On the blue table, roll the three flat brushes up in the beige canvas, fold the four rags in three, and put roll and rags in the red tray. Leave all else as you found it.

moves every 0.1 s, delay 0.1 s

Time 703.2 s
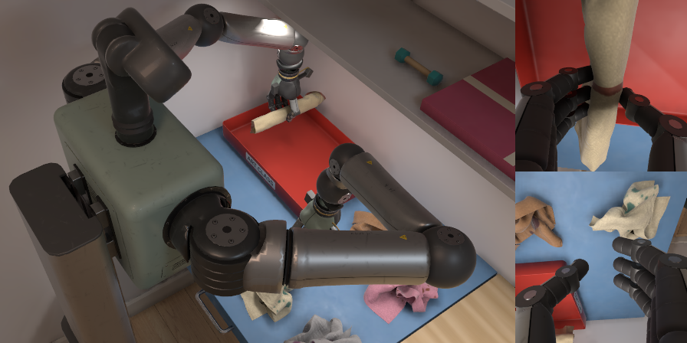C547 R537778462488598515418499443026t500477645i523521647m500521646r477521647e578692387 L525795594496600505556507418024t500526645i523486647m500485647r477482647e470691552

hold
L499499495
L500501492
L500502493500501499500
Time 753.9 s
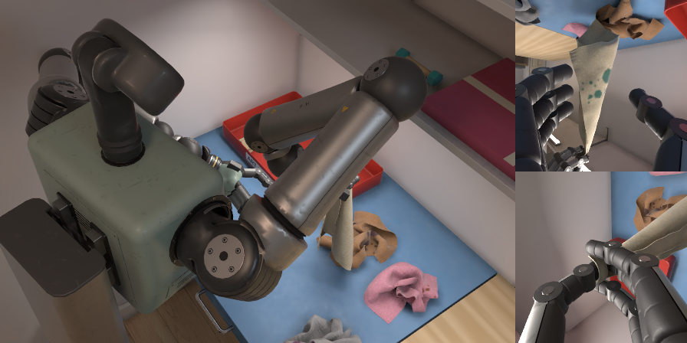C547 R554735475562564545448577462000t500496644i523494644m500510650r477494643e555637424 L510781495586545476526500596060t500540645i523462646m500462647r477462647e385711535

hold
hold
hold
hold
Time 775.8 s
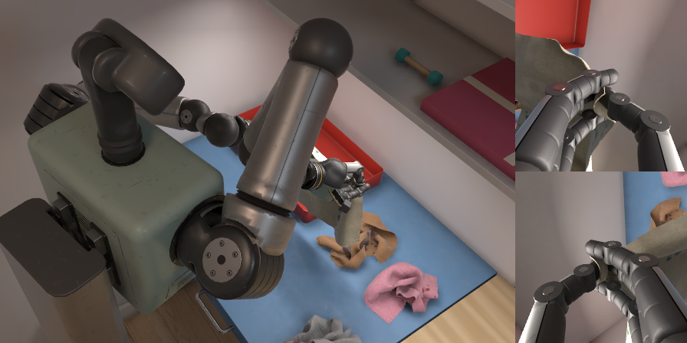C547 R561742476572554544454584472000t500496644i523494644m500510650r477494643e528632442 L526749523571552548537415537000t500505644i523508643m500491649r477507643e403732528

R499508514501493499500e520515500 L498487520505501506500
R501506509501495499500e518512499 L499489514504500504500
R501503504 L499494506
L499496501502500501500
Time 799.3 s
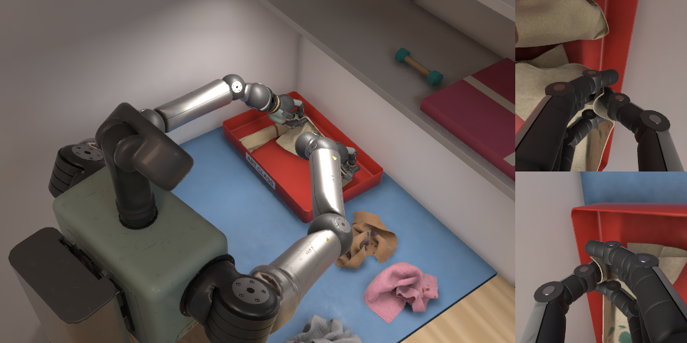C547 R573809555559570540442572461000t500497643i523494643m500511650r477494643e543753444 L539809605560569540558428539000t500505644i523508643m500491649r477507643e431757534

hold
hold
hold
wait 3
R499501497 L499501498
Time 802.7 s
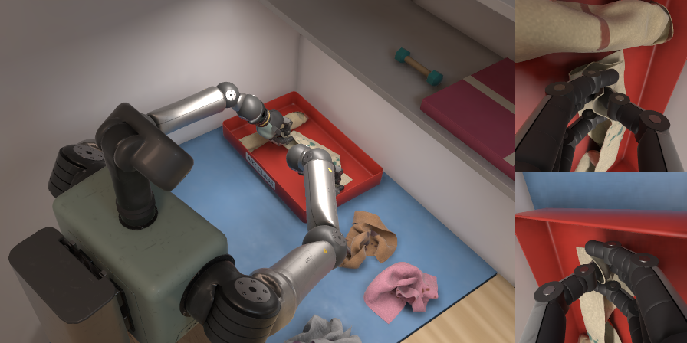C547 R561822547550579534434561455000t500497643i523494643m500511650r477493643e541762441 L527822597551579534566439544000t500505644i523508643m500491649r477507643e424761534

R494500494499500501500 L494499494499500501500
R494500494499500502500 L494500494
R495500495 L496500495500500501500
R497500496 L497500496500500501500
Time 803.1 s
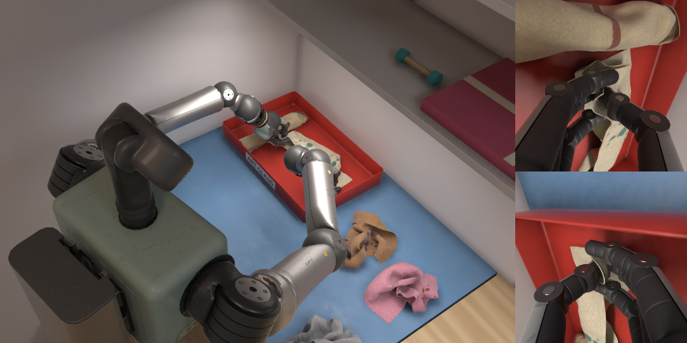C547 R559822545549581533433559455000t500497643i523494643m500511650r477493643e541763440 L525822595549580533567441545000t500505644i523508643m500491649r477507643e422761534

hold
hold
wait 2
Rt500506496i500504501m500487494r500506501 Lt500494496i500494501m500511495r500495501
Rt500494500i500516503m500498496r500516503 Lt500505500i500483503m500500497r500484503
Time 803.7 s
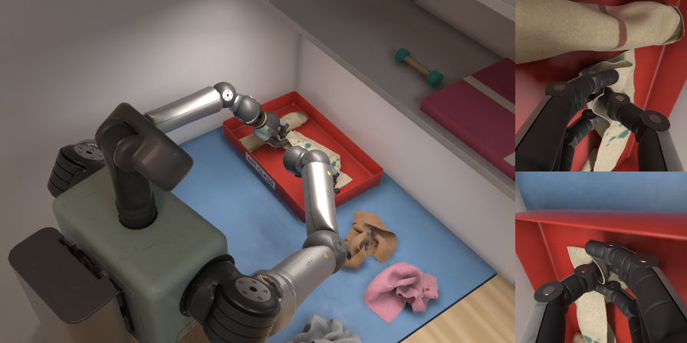C547 R558822544549581533433559455000t500497643i523494643m500511650r477493643e541764440 L524822594549581533567441545000t500505644i523508643m500491649r477507643e422761534

Rt500484501i500522503m500507496r500522503 Lt500514501i500476503m500492497r500482502
Rt500482502i500519502m500508497r500520503 Lt500516502i500480502m500490498r500481502
Rt500485502i500513501m500509499r500514502 Lt500514501i500487501m500491499r500486501
Rt500493501m500504500r500507501 Lt500507501r500491501
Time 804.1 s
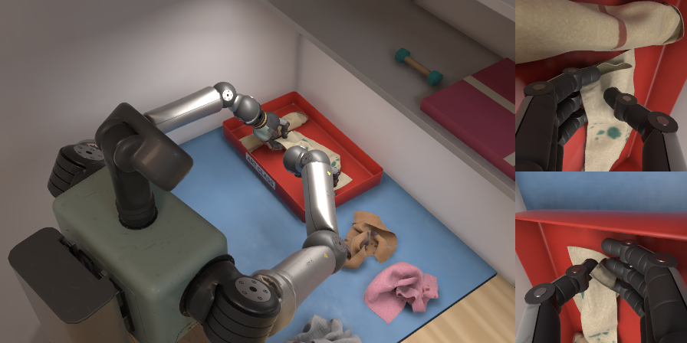C547 R558822544549581533433559455015t500483644i523514646m500517647r477514646e541764440 L524822594549581533567441545016t500517645i523485646m500483647r477488646e422761534

Rr500503500 Lt500502500m500499500
hold
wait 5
R498499496 L498498497
R496499495 L495498496
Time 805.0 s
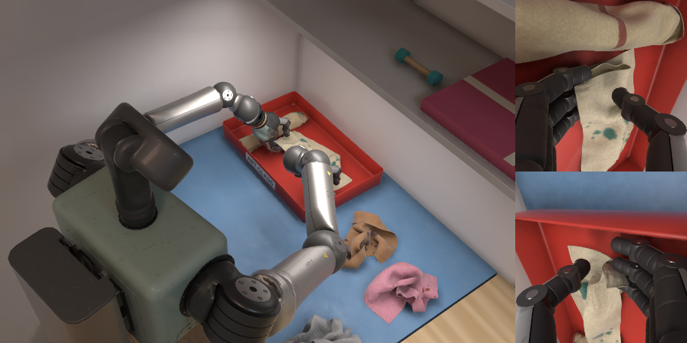C547 R558822544549581533433559455022t500479645i523519647m500519647r477519647e541764439 L524822594549581533567441545022t500521645i523481646m500481646r477481646e422761534

R494498493 L492498495e495504499
R493497492499501500500 L491497494e495506498
R492497492 L491497493e494503499
R492497492 L492496493
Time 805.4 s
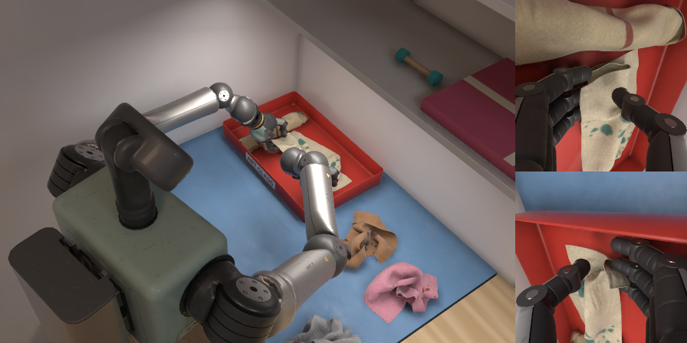C547 R556822542549581532433559455022t500479645i523519647m500519647r477519647e540766438 L521822593549581533567441545022t500521645i523481646m500481646r477481646e417763534

R493496492 L493495494
R493494493 L493493494
R493490494 L494489494
R493486495 L493487494
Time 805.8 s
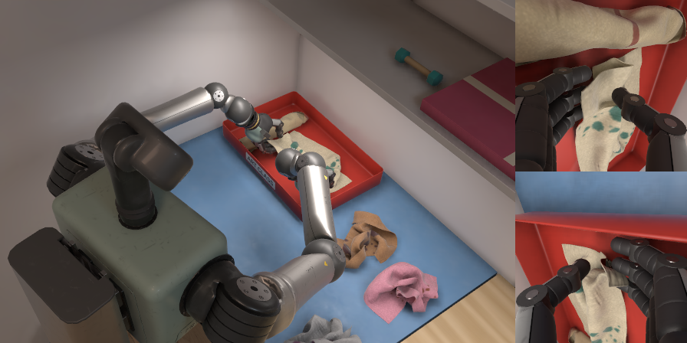C547 R553820539549581532433559455022t500479645i523519647m500519647r477519647e540768437 L518820590549581533567441545022t500521645i523481646m500481646r477481646e413763534

R494484494 L493484494
R493483493 L493483493
R492482493 L492481493
R491481492501500499500 L492481493501500499500
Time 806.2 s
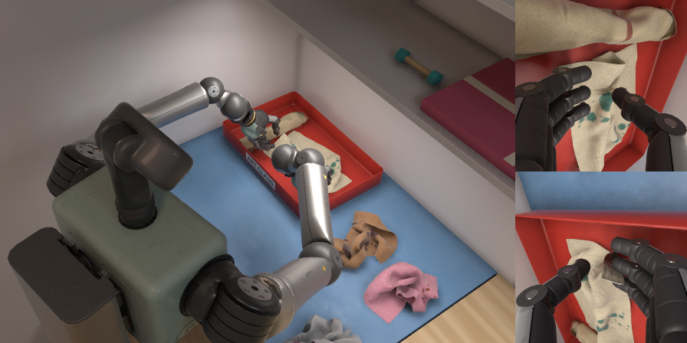C547 R550813537549581533433559455022t500479645i523519647m500519647r477519647e537771436 L515813588549581533567441545022t500521645i523481646m500481646r477481646e410761535

R490480492502500498500 L491480492501500498500
R489479491501500497500 L489478491501500498500
R488477491501500497500 L488476490502500497500
R488477490501500498500 L488477490
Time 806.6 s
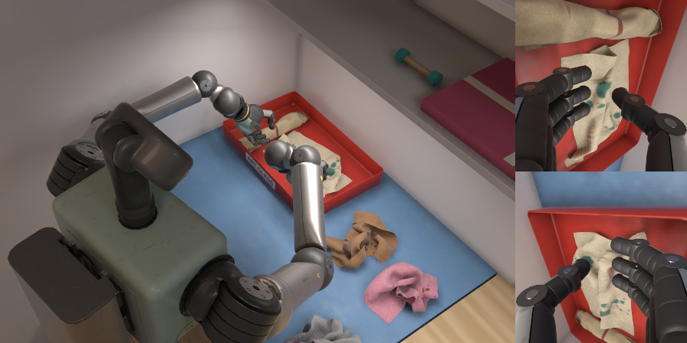C547 R545805534551579534435561456022t500479645i523519647m500519647r477519647e531776436 L511804585551579535565438544022t500521645i523481646m500481646r477481646e403759535

R491480491501500498500 L490480492501500498500
R493485493501501498500 L494484494
R496492496 L497492496
R499497498e502501499
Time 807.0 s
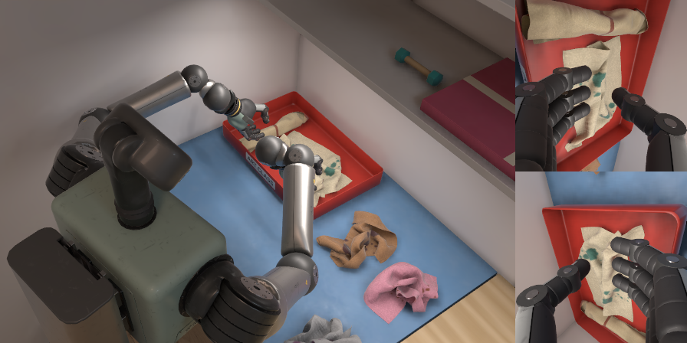C547 R541797531553577536436564457022t500479645i523519647m500519647r477519647e525779436 L507797582553577536563436543022t500521645i523481646m500481646r477481646e399757536

hold
hold
hold
hold
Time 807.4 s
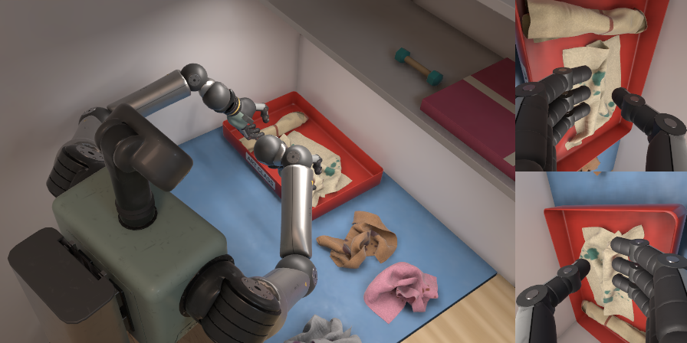C547 R542797531553577535436564457022t500479645i523519647m500519647r477519647e526780435 L507797582553577536564436543022t500521645i523481646m500481646r477481646e399758536

hold
R504497500503497500500t500499500i500502500m500501500r500502500 L504502501499500501500t500502500i500498500m500498500r500497500
R508496502506495501500t500495500i500505500m500505500r500505500 L508505503498500503500t500505500i500494500m500494500r500494500
R512495503508493501500t500492500i500508500m500508500r500508500 L514508505497500505500t500509500i500491500m500491500r500491500
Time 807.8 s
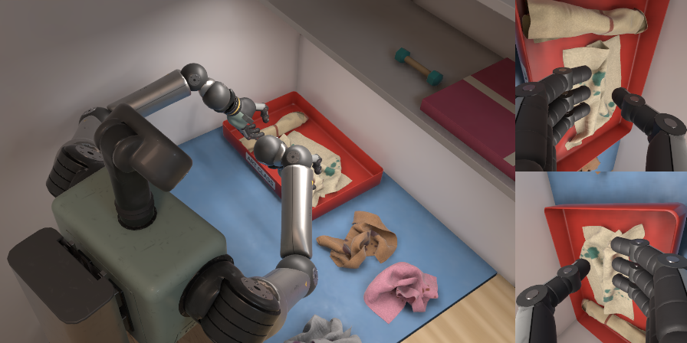C547 R542796532552576539437565457023t500479645i523520647m500520647r477520647e529780433 L508798583552578535564437544024t500522645i523480646m500480646r477480646e402757536

R515493502510491501500t500489500i500510500m500511500r500510500 L517511507497500507500t500510500i500490500m500490500r500490500
R515493500512490501500t500490500i500510500m500510500r500510500 L517511508496500507500
R514494498512490502500 L515511507496500507500
R513495496512489502500 L514510506496500507500
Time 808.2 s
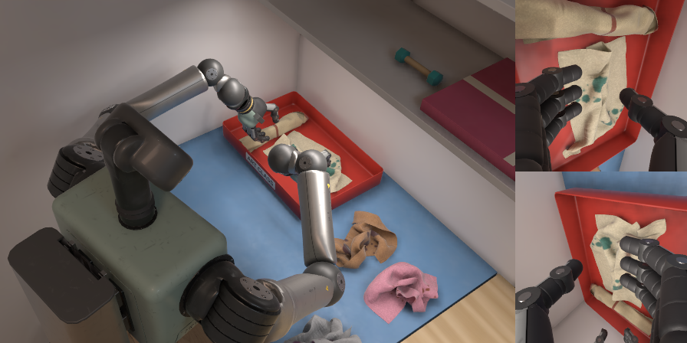C547 R548794534545569556441570460045t500468645i523531647m500531647r477531647e549774423 L515803587545584530570446547043t500531645i523470647m500470647r477470646e417755538

R511496494511489502500 L512509504496500507500
R509497491510490504500 L510508504496500506500
R508498488510491507500 L508508503497500505500
R509498485509492509500 L508508502498500504500
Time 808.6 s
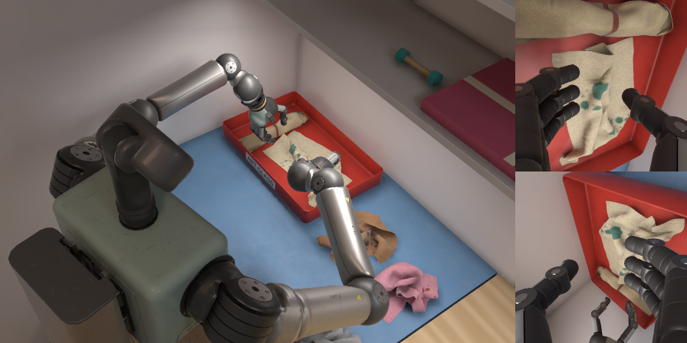C547 R553793532532562572443573462049t500466645i523533647m500533647r477533647e564769407 L520808590536590524575457550045t500532645i523469646m500469647r477469646e430750538

R509498481507493511500 L507507501498499504500
R510499476506493513500 L507506501499499503500
R511499473505494513500 L506507501499500503500
R511499470505494513500 L505507501498500503500
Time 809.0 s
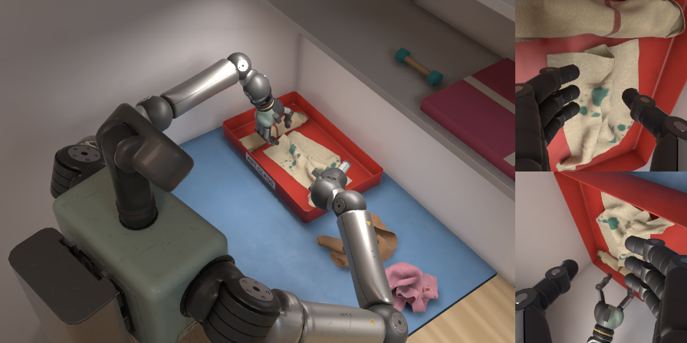C547 R557793523513558580435566463050t500466645i523533647m500533647r477533647e569769390 L523812591531593521577462552045t500532645i523469646m500469647r477469646e439747536

R510499468506493513500 L505506501498500502500
R510500467506493513500 L504506500499500502500
R510500467505494513500 L503505500499500503500
R509499468505494513500 L502505500498500503500
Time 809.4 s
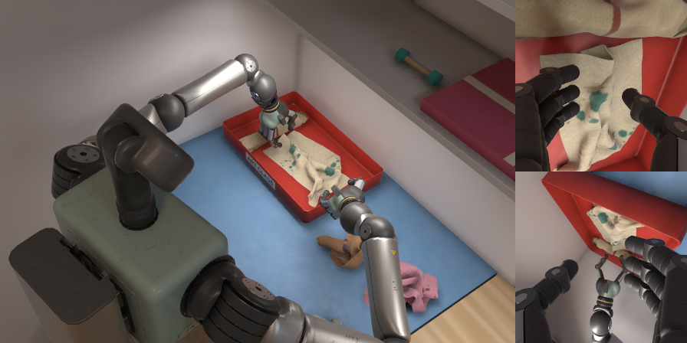C547 R562793510495553585426555461050t500466645i523533647m500533647r477533647e571768371 L526815592528594519578467553045t500532645i523469646m500469647r477469646e447744534

R508500469505494513500 L501505500498500502500
R506500471503495510500 L500504499
R504500473500496508500 L499504499500500501500
R503499473497497506500 L498504498
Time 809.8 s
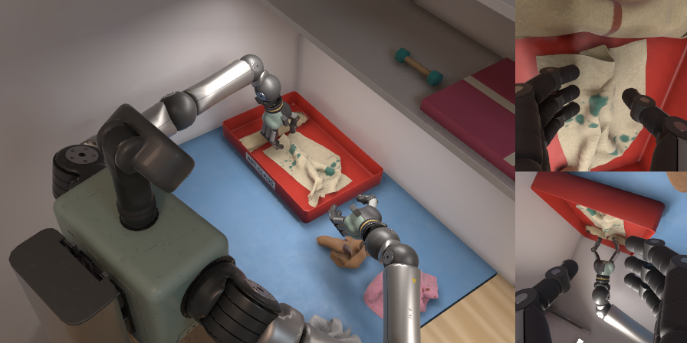C547 R565793496480546586421544458050t500466645i523533647m500533647r477533647e571764358 L527817592525595517579470553045t500532645i523469646m500469647r477469646e453740531

R503500473496498506500 L499504499
R501500472497498506500 L498505499
R500501471497498505500 L499504498
R500501470496497505500 L498503498
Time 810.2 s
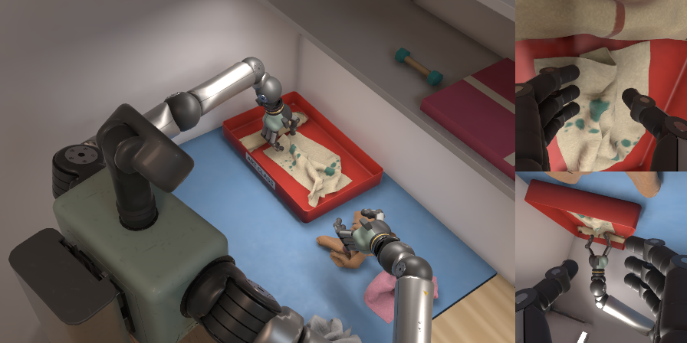C547 R567793484472548583419534453050t500466645i523533647m500533647r477533647e571758348 L527820593524596516579471553045t500532645i523469646m500469647r477469646e455740530

R499501471496497506500 L498503498
R498501471497498506500 L498504499
R497501470497498505500 L498504499
R496501470496498505500 L498502498
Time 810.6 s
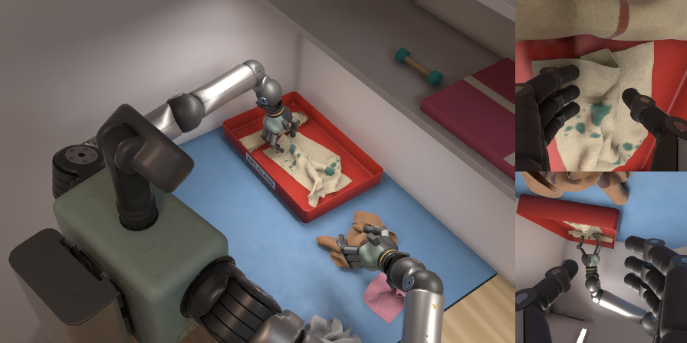C547 R567794471466550579418525449050t500466645i523533647m500533647r477533647e570751339 L527822593524596516579471553045t500532645i523469646m500469647r477469646e457740529

R495502470496498506500 L498502498
R494503469497498506500 L498503498
R494503468497497505500 L498503498e501503499
R493502468496497505500 L498502498
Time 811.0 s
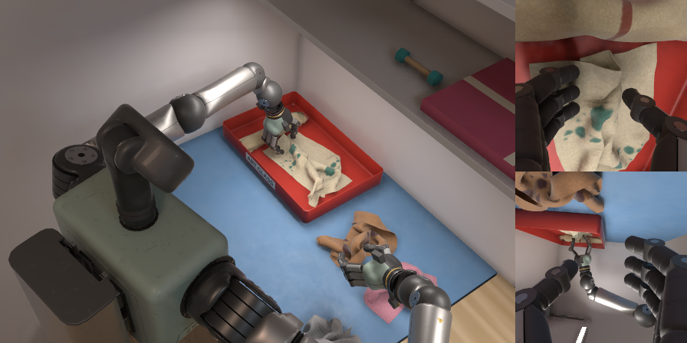C547 R565796458459551576418515445050t500466645i523533647m500533647r477533647e568742331 L527824593524596516579471553045t500532645i523469646m500469647r477469646e458740528

R492502469496498506500 L497502499
R492502469497498506500 L498501498e500503499
R491503469497498505500 L498501498e497506500
R492502475497498504500 L497501499e499504499
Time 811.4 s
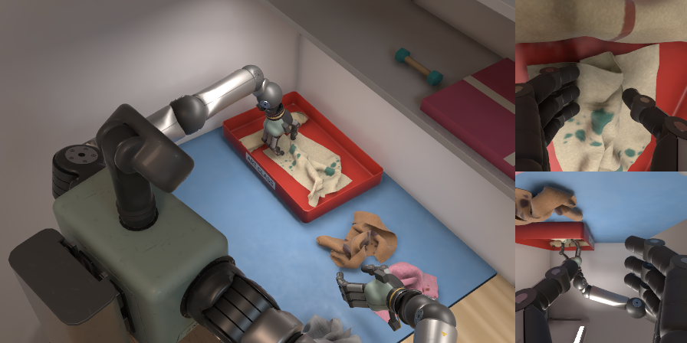C547 R563797444452552571419505442050t500466645i523533647m500533647r477533647e566730324 L528825593524596516579471553045t500532645i523469646m500469647r477469646e457742529

R494501482498498503500 L497501499
R496500490
hold
hold
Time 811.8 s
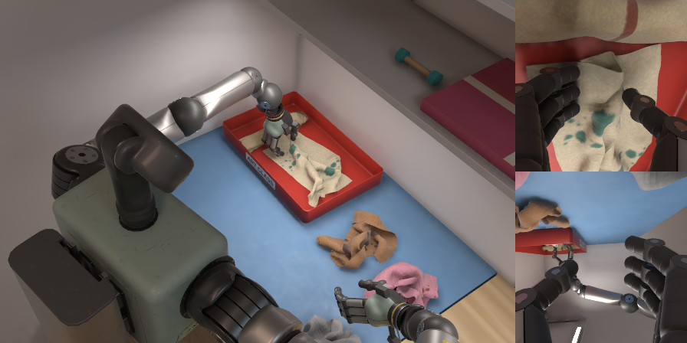C547 R561798437449552569420501441050t500466645i523533647m500533647r477533647e565726323 L527825593524596517579471553045t500532645i523470646m500469646r477469646e457742528

hold
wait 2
R498499501 Lm500499500
Li500499501r500499501
hold
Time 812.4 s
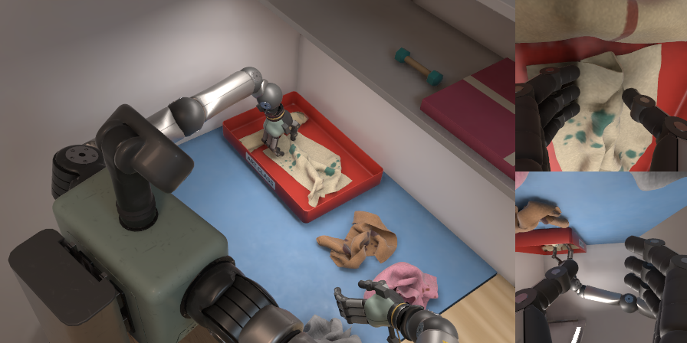C547 R561798438449552569420500440050t500466645i523533647m500533647r477533647e566726323 L527825593524596517579471553045t500532645i523470646m500469646r477469646e457742528

R498499500
Li500498500
Lt500498500i500501500m500501500r500502500
Lt500495500i500505500m500505500r500505500
L498500498r500505500
Lt500495500i500505500m500505500r500505500
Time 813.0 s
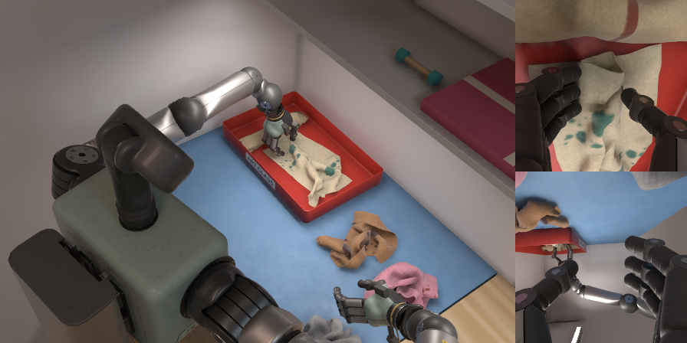C547 R561798438449552569420500440050t500466645i523533647m500533647r477533647e566727323 L527825593524596516579471553039t500529645i523473647m500472646r477473647e457742529

Lt500495500i500505500m500504500r500505500
Lt500495500i500505500m500504500r500505500
Lt500495500i500505500m500504500r500505500
Lt500495500i500505500m500504500r500505500
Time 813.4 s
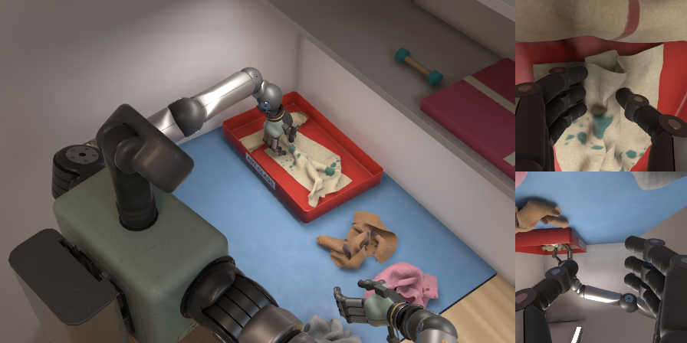C547 R561798438449552569420501440050t500466645i523533647m500533647r477533647e566726323 L527825593524596516579471553029t500524645i523479647m500477646r477479647e457743529

Lt500495500i500505500m500504500r500505500
Lt500495500i500505500m500504500r500505500
Lt500495500i500505500m500504500r500505500
Lt500495500i500505500m500504500r500505500
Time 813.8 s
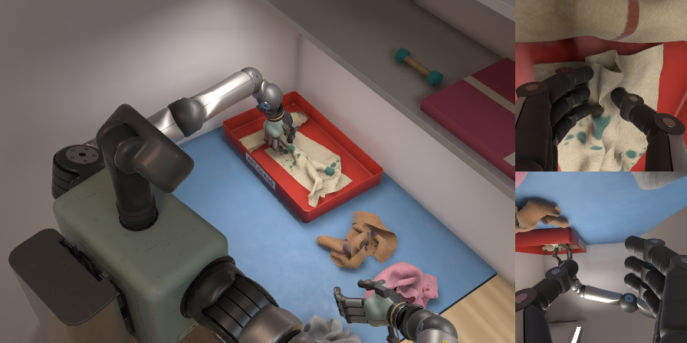C547 R561798438449552569420500440050t500466645i523533647m500533647r477533647e566726323 L527825593524596517579471553019t500518645i523485647m500482646r477485647e457743529

Lt500495500i500505500m500504500r500505500
Lt500495500i500505500m500504500r500506500
Lt500495500i500505500m500504500r500506500
Lt500495500i500505500m500504500r500506500
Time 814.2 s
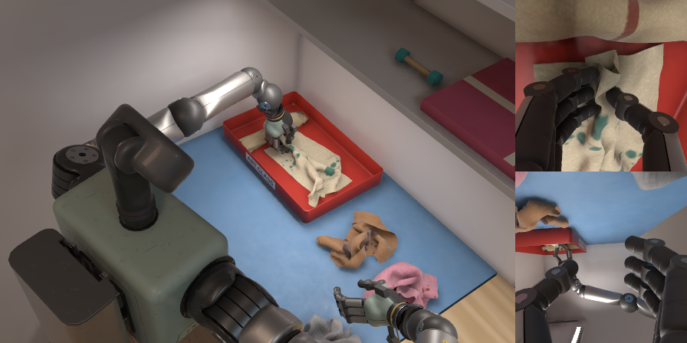C547 R561798438449552569420500440050t500466645i523533647m500533647r477533647e566726323 L527825593524596517579471553009t500513645i523490647m500486646r477491647e457743529

Lt500495500i500505500m500504500r500506500
Lt500495500i500506500m500505500r500506500
Lt500495500i500506500m500505500r500506500
Lt500495500i500505500m500505500
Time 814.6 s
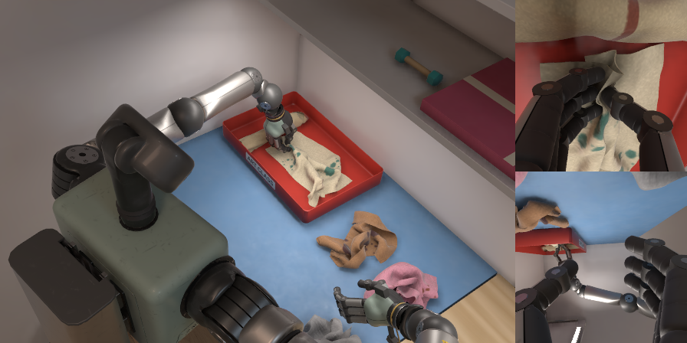C547 R561798438449552569420500440050t500466645i523533647m500533647r477533647e566726323 L527825593524596517579471553001t500509646i523496647m500490647r477497647e457743529

Lt500494499m500506499r500503499
Lt500498499m500507499
Lt500494498i500503499m500504499r500502499
Lt500488495i500506497m500507497r500505498
Lt500482492i500508496m500509496r500507497
Lt500481490i500508496m500511495r500507496
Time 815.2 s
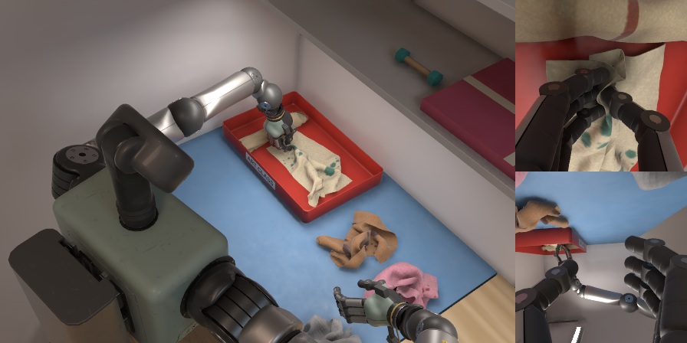C547 R561798438449552569420500440050t500466645i523533647m500533647r477533647e566726323 L527825593524596517579471553001t500508646i523501646m500490648r477501646e457743529

hold
hold
hold
Lt500485492
